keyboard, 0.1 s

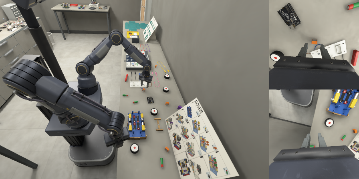R -59 662 247, 0 100 0, 93 0 37, 26. L 125 785 827, 0 100 0, -90 0 43, 44. Base. Camera 853, 3 71 70, 100 -4 0

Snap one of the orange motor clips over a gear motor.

L> f12
